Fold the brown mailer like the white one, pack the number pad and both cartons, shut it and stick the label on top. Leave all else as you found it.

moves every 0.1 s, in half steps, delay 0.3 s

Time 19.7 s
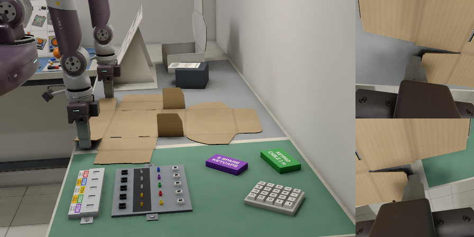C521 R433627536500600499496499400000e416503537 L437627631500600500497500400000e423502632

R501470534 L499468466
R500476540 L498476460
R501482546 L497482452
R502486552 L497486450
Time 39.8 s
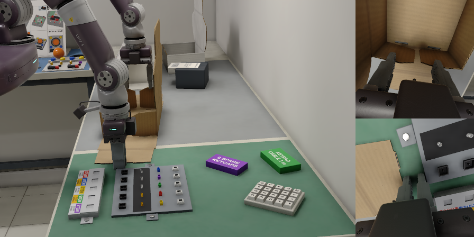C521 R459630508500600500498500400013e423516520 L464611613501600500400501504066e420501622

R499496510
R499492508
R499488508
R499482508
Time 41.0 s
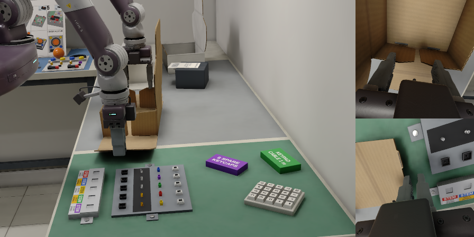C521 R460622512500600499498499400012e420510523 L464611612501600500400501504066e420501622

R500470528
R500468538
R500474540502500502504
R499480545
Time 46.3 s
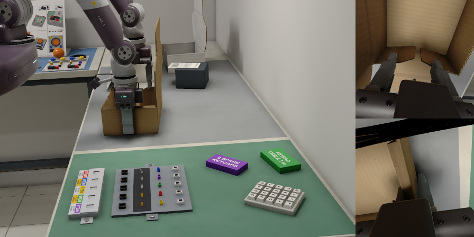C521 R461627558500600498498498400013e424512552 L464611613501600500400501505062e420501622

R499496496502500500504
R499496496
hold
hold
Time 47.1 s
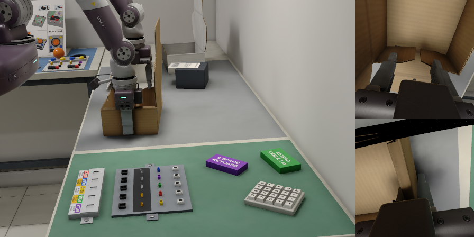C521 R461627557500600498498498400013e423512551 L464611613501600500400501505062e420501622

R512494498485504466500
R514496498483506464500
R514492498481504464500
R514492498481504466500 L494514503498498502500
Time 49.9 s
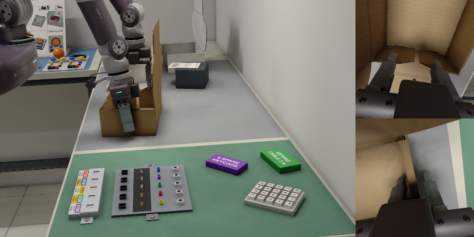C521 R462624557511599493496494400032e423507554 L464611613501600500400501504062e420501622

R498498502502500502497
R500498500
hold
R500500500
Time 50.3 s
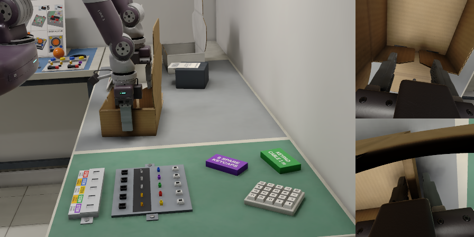C521 R460624558500600500498500400029e426507552 L464611613501600500400501504062e420501622

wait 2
R500500500500500500471 L494490501
L496470503500498502497
R498498500 L502468516500484500500
R497496496 L502482530500470500496
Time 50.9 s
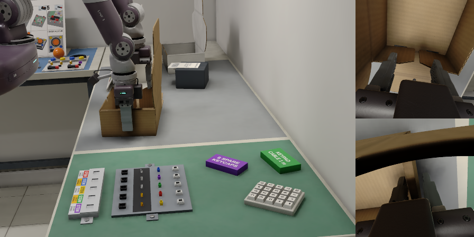C521 R460624558500600500498500400029e426507551 L464611613501600500400501504062e420501622

R501498480 L502494538498462500500
R508498458500502500500 L504498538500460500496
R510500446 L506498538500460502500
R510500448500502498500 L506498538500460502496
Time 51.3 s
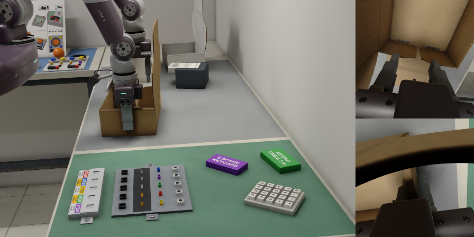C521 R461624557499600500498500400013e426507551 L464607616500600500400500493055e418498624

R505502467500502498500 L504500538500460500500
R500502488 L502502538502462500496
L501504536502462500500
L503506536500460500496
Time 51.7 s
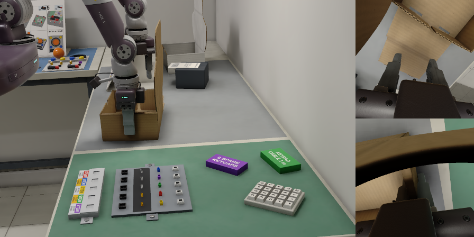C521 R463624548499600500497500400013e427507545 L466606624499600499406499465047e419498628

R498502500 L503510534500460500500
L503512534500462500497
L501516532502462500500
L499518533502460500496
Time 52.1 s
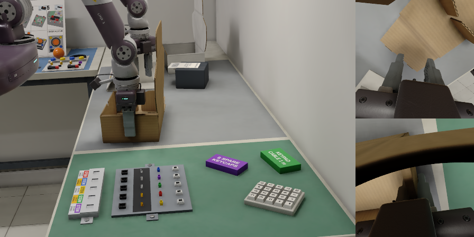C521 R463624546499600500497500400013e428508544 L466608632500600499420499440039e420499632

L501518532502460500500
L501520532500460500496
L500522530500462500500
L498522531500462500496
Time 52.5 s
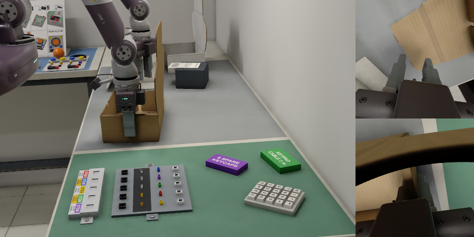C521 R463624546499600500497500400013e428508544 L467611638500600500440499420032e422501636

L498522531502462500500
L500520530502460498496
L500522530500460498500
L498520529500464500500
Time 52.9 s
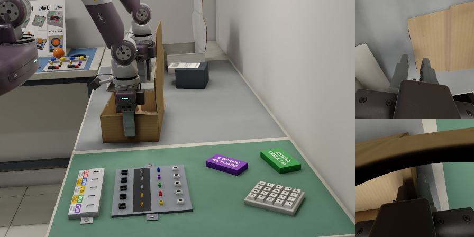C521 R463624546500600500497500400013e428508544 L467616645499600499465499406024e424505640

L499512518500478500500
hold
hold
L498498498502500500500
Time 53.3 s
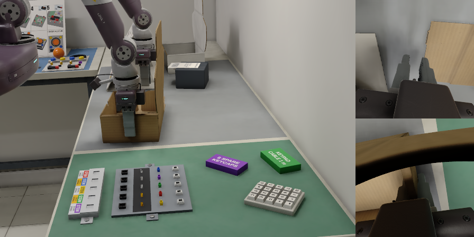C521 R463624546500600500497500400013e428508544 L467620652500600499493499400020e425509644

hold
hold
hold
hold
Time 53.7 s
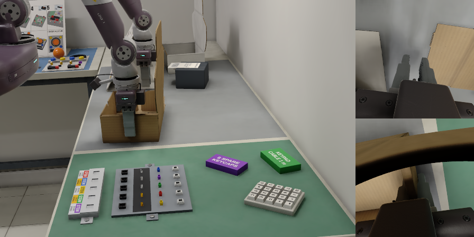C521 R463624546500600500497500400013e428508544 L467621653500600500497500400020e426509645

L500498498
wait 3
L491528495
L485554494
L487552494
L493530497
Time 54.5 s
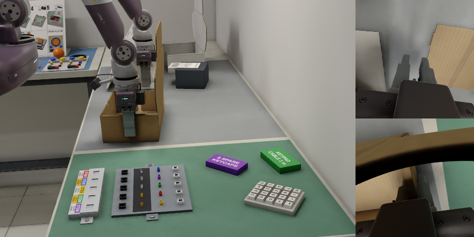C521 R463624546500600500497500400013e428508544 L468621652500600500496500400020e426509645

L498510498
hold
hold
L497500494
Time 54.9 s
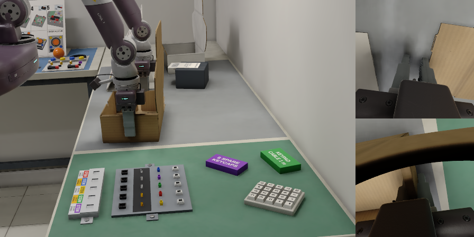C521 R463624546500600500497500400013e428507544 L466630652500600500496500400020e428515645

L496498488
L498498486
L499496490
L499492492
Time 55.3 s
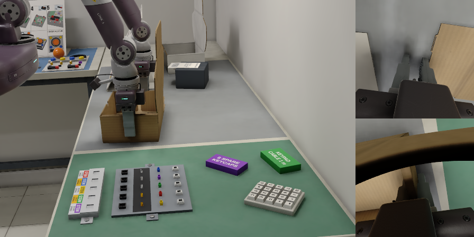C521 R463624546500600500497500400013e428508544 L466630651500600500496500400020e428515645

L497488494
L497482492
L497474490
L498466486
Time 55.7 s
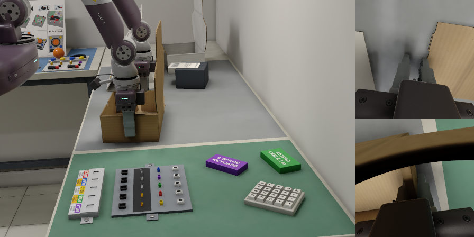C521 R463624546500600499496499400013e428508544 L466630650500600500497500400019e428514644

L498464484498500500500
L498478486
hold
L497498494
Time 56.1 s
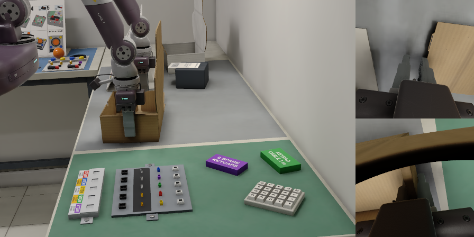C521 R463624546500600499496499400013e428507544 L466625649500600501497501400019e426511643

hold
hold
L498486488
L497472478
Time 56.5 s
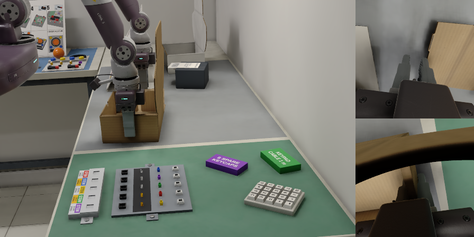C521 R463624546500600499496499400013e428508544 L466622648500600500497500400019e425509642

L497468468
L496472462
L496480456
L497488450
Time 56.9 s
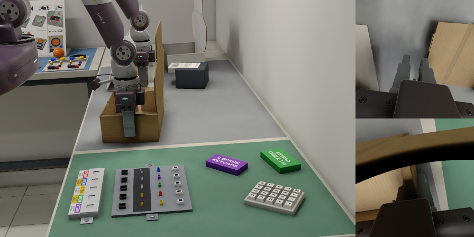C521 R463624546500600499496499400013e428507544 L466619646500600500497500400019e424506641

L496498446
L496496448498500500511
L496494456
L497486466500500500515
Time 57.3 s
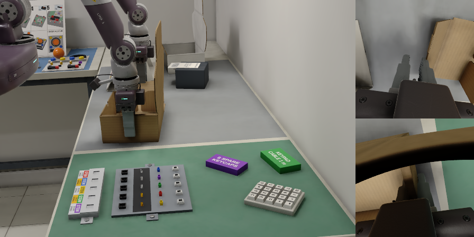C521 R463624546500600500496500400013e428508544 L465615638500600500497500400020e422503636

L498476472
L498470470498500500514
L499472466490500499500
L498478462484500500515
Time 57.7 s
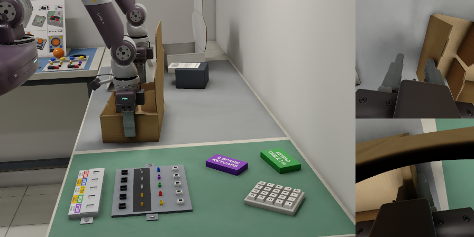C521 R463624546500600500496500400013e428507544 L465613630500600500497500400040e422502631

L496488460478500501500
L496498458472500502510
L498508456470500500500
L498512456472500500500
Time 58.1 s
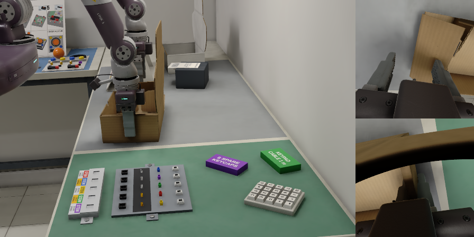C521 R463624546500600500496500400013e428507544 L465608623500600495497495400068e419499629

L497512452478500499500
L497510450484500500492
L497508454
L496506462498500500485
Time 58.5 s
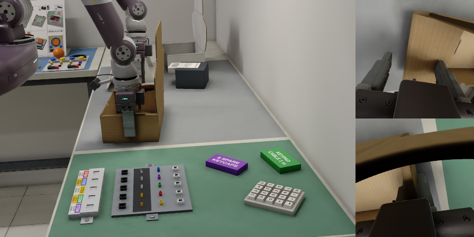C521 R463624546500600500496500400013e428507544 L465609614499597476497476403078e420501630

L498504470
L496504474
L498502484
hold
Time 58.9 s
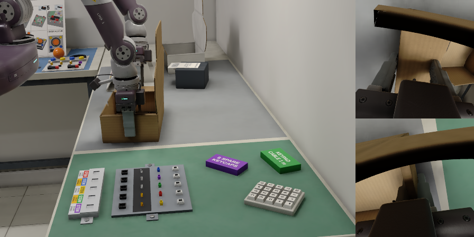C521 R463624546500600500496500400013e428507544 L464611604499595469497469405058e421503627

hold
hold
L499504496506500499496
L501508494512502500500
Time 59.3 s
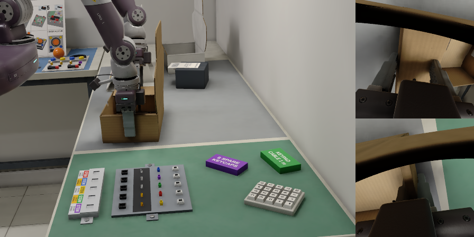C521 R463624546500600500496500400013e428507544 L464611601499595469497469405058e421503625

L501518494522502499500
L499528496530500500496
L498532498536500499500
R498502500 L498532502536500499490
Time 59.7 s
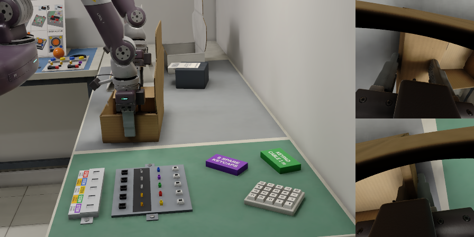C521 R463624546500600500496500400013e428507544 L464613600499597474497474403054e422503624

L501530506524500496500
L499530510508500499490
L498528510500502500491
L497528509502502502508
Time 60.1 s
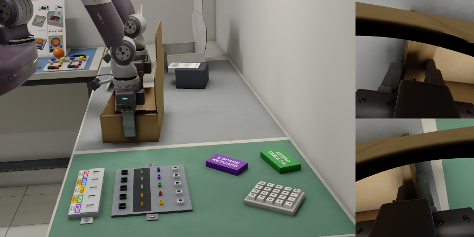C521 R463624546501600500496500400013e428507544 L464619600500600498497498400041e424506615

L498526516516500500500
L499526520528500498494
L498518516
L498508510506500499489
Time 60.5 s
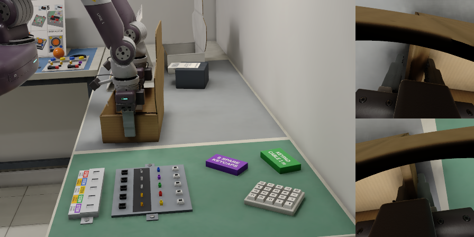C521 R463624546501600500496500400013e428507544 L465624602500600501496501400040e426510614

L497502507498500500500
L497498507498500500494
L497498507496500501500
L497498507494500501492
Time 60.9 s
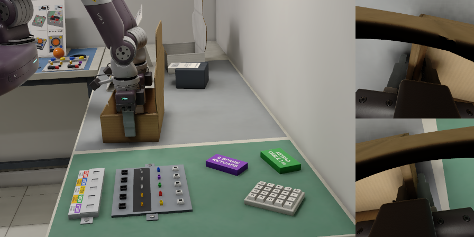C521 R463624546501600500496500400013e428507544 L465627604501599511496511401029e427514611

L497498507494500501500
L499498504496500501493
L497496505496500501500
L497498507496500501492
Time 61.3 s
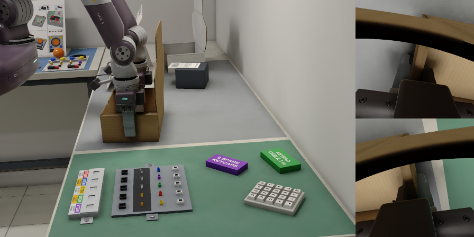C521 R463624547501600501496501400013e428507544 L465627605500600506497506400018e427513613

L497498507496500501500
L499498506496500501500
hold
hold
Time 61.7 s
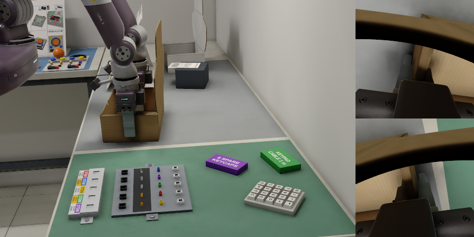C521 R463625546500600500496500400018e428508544 L465627605500600501497501400013e427512615

L497496505498500500504
hold
hold
hold
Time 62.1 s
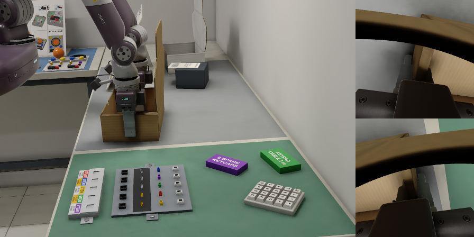C521 R463625547500600500496500400013e428508544 L465627605500600501497501400012e427512615

hold
hold
hold
L503496508502500488508
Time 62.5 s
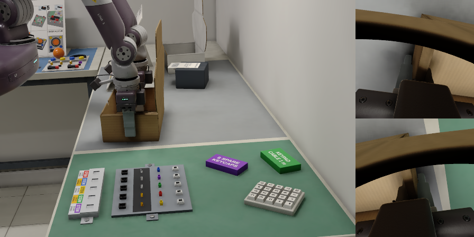C521 R463625547500600501496501400013e428508544 L465627605500600501497501400012e427512615

L507496509508498474510
L512494510513498466500
L511492504513496464500
L513492504511496466500
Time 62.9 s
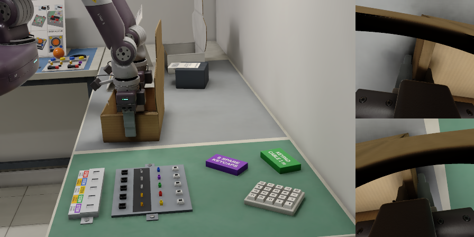C521 R463625547500600501496501400013e428508544 L465627606505600503497503400023e427512615

L513492506511496466500
L513492508513496466500
L511492508513496466500
L509498509511496476500
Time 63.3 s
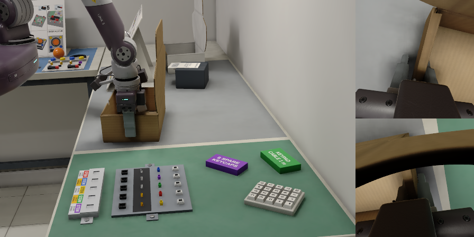C521 R463625547500600501495501400013e428508544 L468626606528595511501512401023e419512613

L505506507
L503512508
L503516508
L501520508
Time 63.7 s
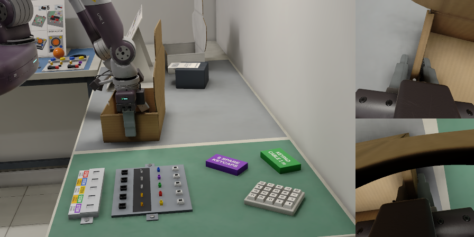C521 R463625547501600500496500400013e428508544 L470626606544588517504517402025e408518613

L501524508
L501524508
hold
hold
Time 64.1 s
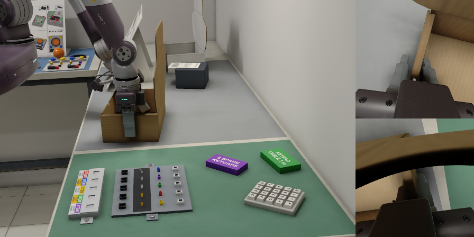C521 R463625547500600500495500400013e428508544 L470626606544588516504516401025e408519613

hold
R500498498500496500521 L499502508503496495513
L499486508504498499512
L497482507499500510500
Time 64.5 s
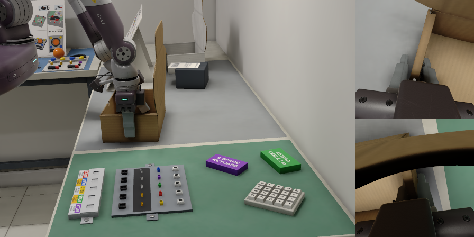C521 R463625547500600500495500400013e428508544 L470627606544588517504517401025e409519613

L492484501493502521511
L488490500490502528500
L488492498489502532500
L486492498489502532500
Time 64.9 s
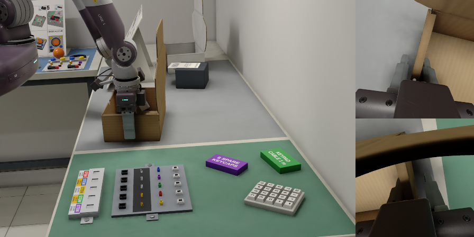C521 R463625546500600500496500400034e428508544 L469625607539591515503516401023e410516613

L486494498489502532500
L486494498487502532500
L485492496487504532500
L489494496491504520500
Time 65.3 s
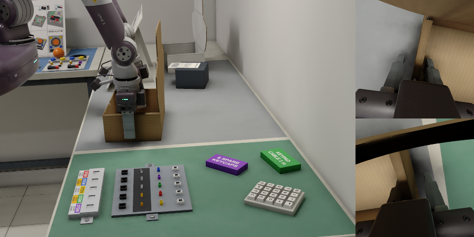C521 R463625546500600500497500400034e428508544 L467623606518598507499508400036e422508613

hold
L498498498
hold
hold
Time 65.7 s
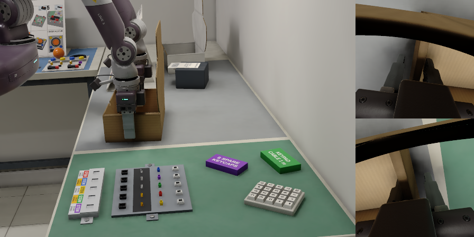C521 R463625546500600500497500400034e428508544 L465622606500600500496500400036e427507616

hold
hold
L500498502
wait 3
R498494500 L498496500
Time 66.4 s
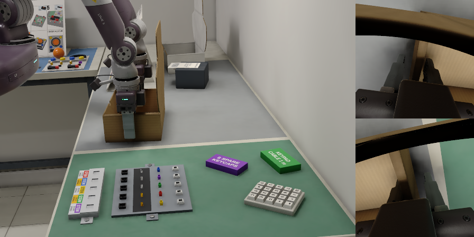C521 R463625546500600500497500400034e428508544 L465622606500600500496500400036e427507616

R498484500e504484501 L498484500e506484499
R498466500e504468499 L498466500e506468501
R498452500e504454501 L498452500e504454499
R498444500e500448500 L496444501e500450502
R498438500e498444500 L498436500e498444502
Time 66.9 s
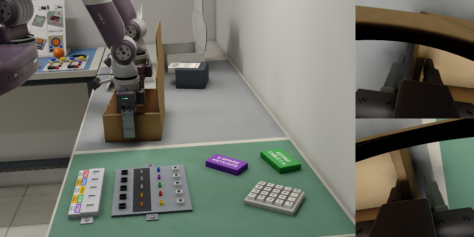C521 R463623546500600500497500400034e428506544 L465621606500600500496500400036e427506616

R498444500e498448500 L498444500e500450502
R498450500e500454500 L498452500e502456502
R500456500e502460502 L498458500500500502500e504460499
R498468500e508468501 L498468500e508468499
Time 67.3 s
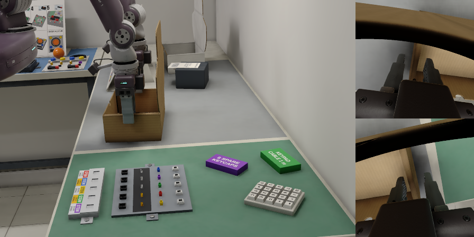C521 R463612546500600500497500400034e428495544 L465610606501600500496500400036e427495616

R498484500 L498484500e506482499
L498494500
hold
hold
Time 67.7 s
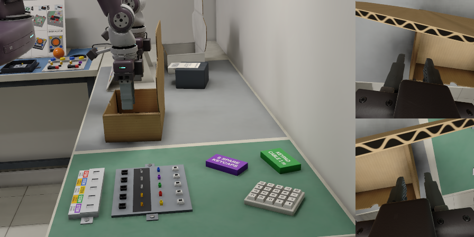C521 R463603546500600500497500400034e428486544 L465601606500600500496500400036e427486616

hold
R483498464500516500507 L480488517
R469500428500530500513 L464478532
R462500409500538500500 L455472539
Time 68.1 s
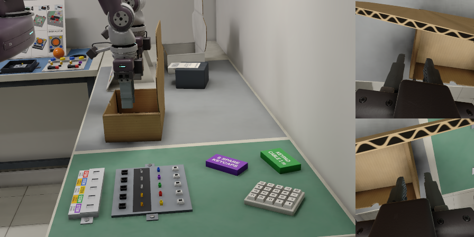C521 R463603546500600500497500400034e428486544 L465601606500600500496500400036e428486616

R462498409498538500507 L455472537500498500500
R462500409498538500500 L456476541
R462500411498538500507 L456482545
R464500408498538498500 L456486547
